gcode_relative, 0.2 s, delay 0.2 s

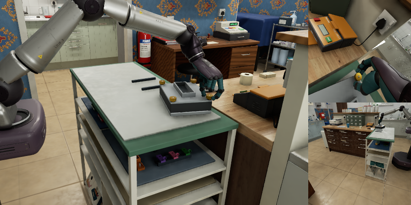R 731 -60 942, -1 1 -100, 53 -85 -1, 27, tips 15 25 124, 24 67 125, 6 68 125, -10 42 58, -22 41 52. Base. Camera 217 -825 1294, 33 86 -40, 93 -35 2

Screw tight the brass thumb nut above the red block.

G91 G1 X-0.7 Y-0.4 Z-0.8 A-0.2 B-0.3 C21.0 S31.2
M100 (ring) 0.0 -2.9 3.5
M100 (little) -0.2 -0.5 1.9
